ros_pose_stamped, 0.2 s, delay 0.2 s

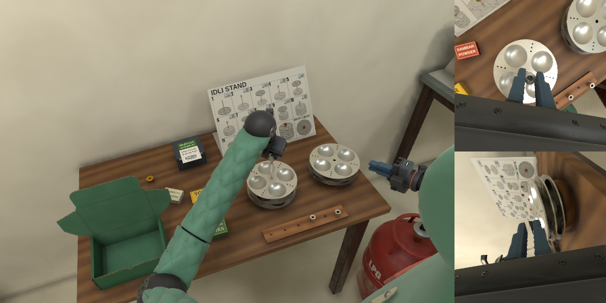R 506 -534 110, 96 22 -18, -18 -4 -98, 12. L 692 -235 207, 19 -35 -92, -89 -46 0, 16. Base. Camera 100 246 991, 63 -33 -71, -54 -83 -9
right_pose: {position: {x: 0.5062, y: -0.5344, z: 0.1103}, orientation: {x: -0.602, y: 0.478, z: -0.398, w: 0.501}}
right_gripper: {position: 0.0117}
left_pose: {position: {x: 0.6919, y: -0.2347, z: 0.2073}, orientation: {x: 0.836, y: -0.509, z: 0.176, w: 0.105}}
left_gripper: {position: 0.0165}
base: {forward: 0.0000, left: 0.0000, turn_left: 0.000}

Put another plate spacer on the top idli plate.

right_pose: {position: {x: 0.5263, y: -0.5313, z: 0.0775}, orientation: {x: -0.558, y: 0.442, z: -0.438, w: 0.549}}
left_pose: {position: {x: 0.6926, y: -0.2350, z: 0.1439}, orientation: {x: 0.836, y: -0.508, z: 0.176, w: 0.105}}
left_gripper: {position: 0.0000}
